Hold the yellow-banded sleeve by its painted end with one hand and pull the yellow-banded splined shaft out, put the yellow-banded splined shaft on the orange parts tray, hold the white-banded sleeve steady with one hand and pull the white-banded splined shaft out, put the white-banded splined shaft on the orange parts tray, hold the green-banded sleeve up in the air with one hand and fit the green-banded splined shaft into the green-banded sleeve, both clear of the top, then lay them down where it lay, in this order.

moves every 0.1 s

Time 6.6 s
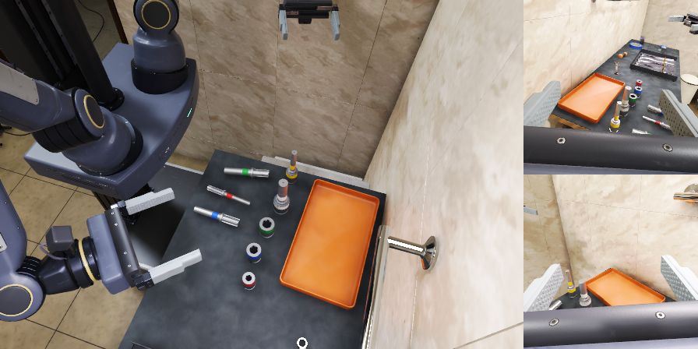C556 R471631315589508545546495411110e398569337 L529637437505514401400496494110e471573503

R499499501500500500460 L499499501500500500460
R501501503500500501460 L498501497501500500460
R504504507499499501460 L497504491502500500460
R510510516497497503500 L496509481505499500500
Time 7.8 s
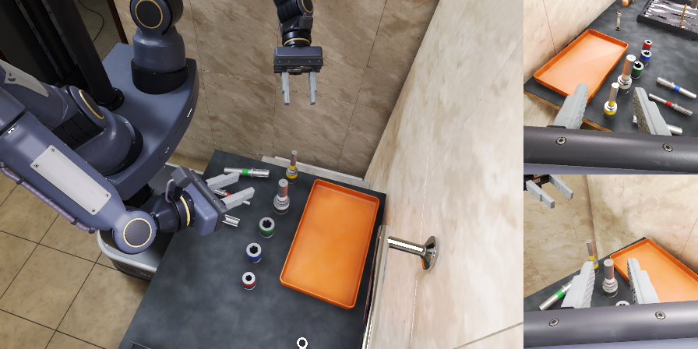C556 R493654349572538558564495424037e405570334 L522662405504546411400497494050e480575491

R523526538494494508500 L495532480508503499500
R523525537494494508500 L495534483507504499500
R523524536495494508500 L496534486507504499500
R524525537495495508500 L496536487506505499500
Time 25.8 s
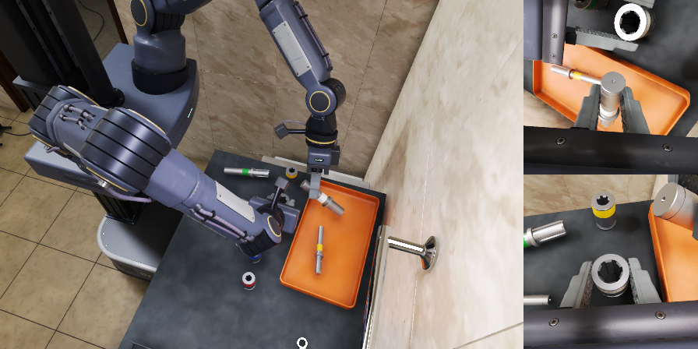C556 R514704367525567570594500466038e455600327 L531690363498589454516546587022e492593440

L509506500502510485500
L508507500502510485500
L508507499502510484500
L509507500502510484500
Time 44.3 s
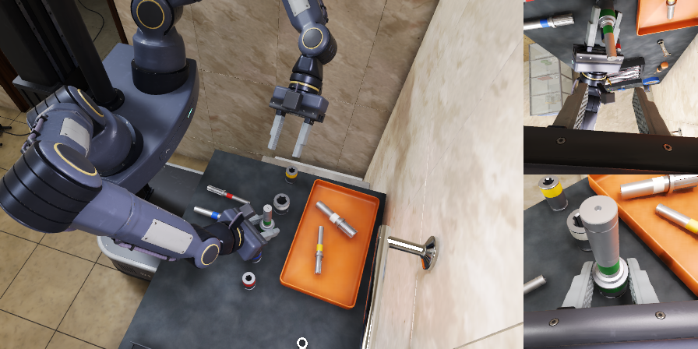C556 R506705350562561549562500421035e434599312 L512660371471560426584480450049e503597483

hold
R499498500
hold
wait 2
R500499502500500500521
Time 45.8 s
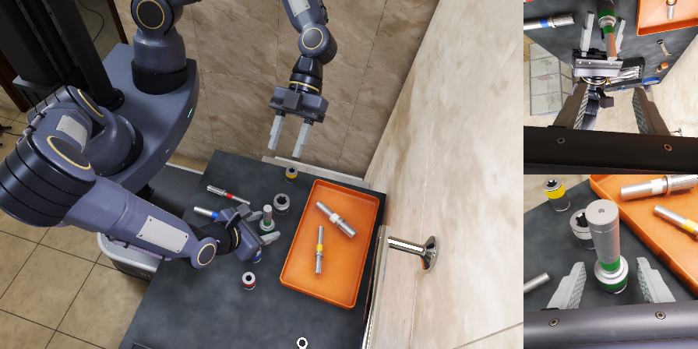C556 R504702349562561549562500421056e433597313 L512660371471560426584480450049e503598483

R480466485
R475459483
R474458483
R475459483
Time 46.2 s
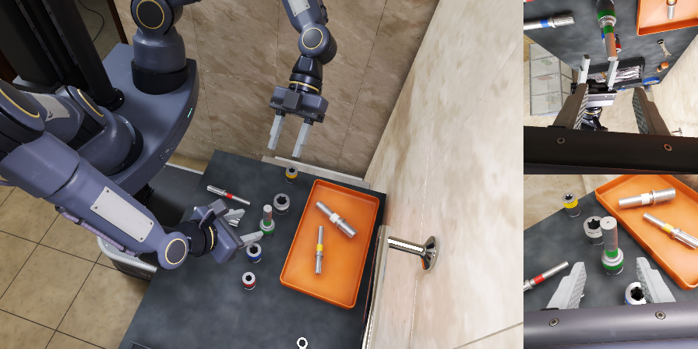C556 R493684341562561548561500421056e421582322 L512660371471560426584480450049e503598483

R478463484500500500500
R484471488
R489481493
R495491497
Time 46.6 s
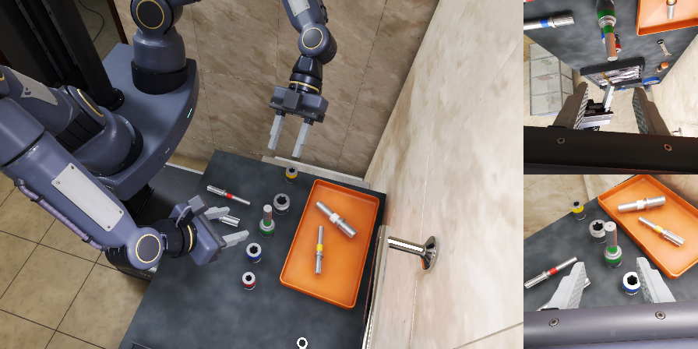C556 R487673336563561548561500421056e412573330 L512660371471560426584480450049e503598483

R498497499
hold
hold
hold
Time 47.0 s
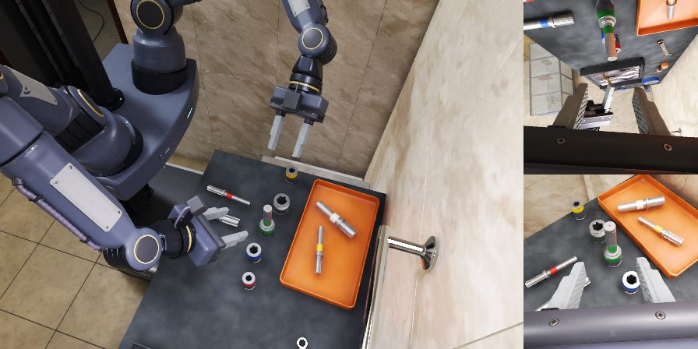C556 R487673336562561548561500421056e411573330 L512660371471560426584480450049e503598483

hold
hold
hold
hold
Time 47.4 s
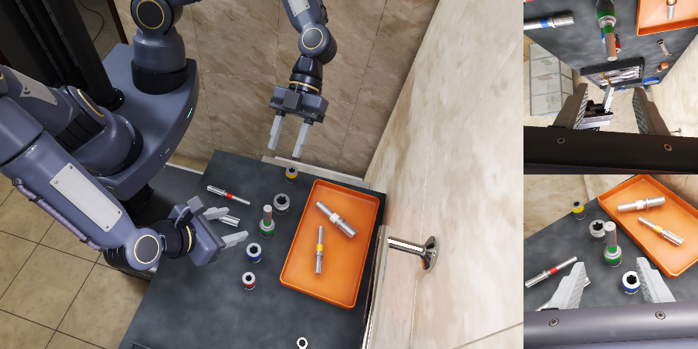C556 R487673336562561548561500421056e411573330 L512660371471560426584480450049e503598483

done
